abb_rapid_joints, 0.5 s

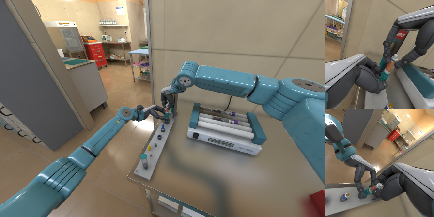R joints 105 33 -89 89 71 -65 42, 617 -117 125, -1 0 -100, 94 33 -1, 9, tips 15 34 124, 24 59 125, 7 58 125. L joints 64 3 -47 56 -91 42 -160, 620 -113 58, -28 -86 -43, -95 31 0, 15, tips 16 -31 124, 21 -60 125, 4 -61 125. Torso joints 259. Base. Head -10 36. Camera 173 -15 449, 79 -14 -59, -17 -99 0
T_ROB_R: MoveAbsJ [104.7,33.0,-89.4,89.3,70.7,-64.9,41.9], vmax, fine, tool0;
T_ROB_R: g_MoveTo 9.0;
T_ROB_R: Set_thumb [15.0,34.2,123.9];
T_ROB_R: Set_index [23.7,58.9,125.1];
T_ROB_R: Set_middle [6.7,57.6,125.3];
T_ROB_L: MoveAbsJ [64.3,3.4,-46.9,55.6,-91.2,42.3,-160.2], vmax, fine, tool0;
T_ROB_L: g_MoveTo 14.8;
T_ROB_L: Set_thumb [15.5,-30.5,124.2];
T_ROB_L: Set_index [21.3,-59.7,125.5];
T_ROB_L: Set_middle [4.4,-61.0,124.9];
Set_torso [259.5];
Set_base [0.0,0.0,0.0];
Set_head [-9.9,36.5];

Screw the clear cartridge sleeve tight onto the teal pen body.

T_ROB_R: MoveAbsJ [106.2,20.8,-91.4,84.8,59.1,-91.7,89.7], vmax, fine, tool0;
T_ROB_R: g_MoveTo 6.2;
T_ROB_R: Set_thumb [14.8,34.4,124.2];
T_ROB_R: Set_index [23.8,58.6,125.0];
T_ROB_R: Set_middle [6.7,57.5,125.3];
T_ROB_L: MoveAbsJ [64.3,3.4,-47.0,55.8,-91.3,42.2,-159.9], vmax, fine, tool0;
T_ROB_L: g_MoveTo 0.1;
T_ROB_L: Set_thumb [16.8,-42.6,120.9];
T_ROB_L: Set_index [20.2,-51.1,122.6];
T_ROB_L: Set_middle [3.9,-56.4,123.2];
Set_base [-0.1,0.2,0.0];
